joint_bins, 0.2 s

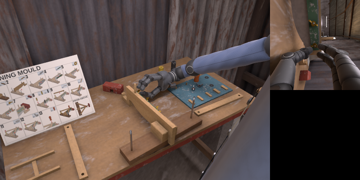R joints 55 51 -89 63 -4 76 58, 812 -309 908, 1 100 -2, 13 2 99, 13, tips 0 -18 177, 15 17 178, -15 17 178. Torso joints 832. Base. Camera 58 247 1593, 67 -45 -59, -58 -82 -3

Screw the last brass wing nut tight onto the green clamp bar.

133 128 113 129 161 128 74 22 128 128 128 128 128 128 128 128 128 128 128 128 128
